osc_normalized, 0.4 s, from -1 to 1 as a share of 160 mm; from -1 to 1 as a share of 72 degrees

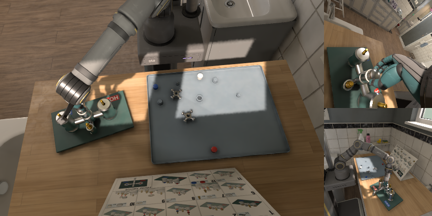R 431 -295 968, 8 9 -99, -68 -72 -12, 26, tips 11 20 104, 20 59 105, 4 59 105. Base. Camera 747 -16 1600, -42 0 -91, 7 100 -3

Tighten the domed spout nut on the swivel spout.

[0.004, -0.006, -0.002, 0.000, 0.003, -0.098, 1.00, -0.015, -0.005, 0.008, 0.000, -0.007, -0.001, -0.001, -0.009, 0.001, -0.001, -0.002, -0.001]
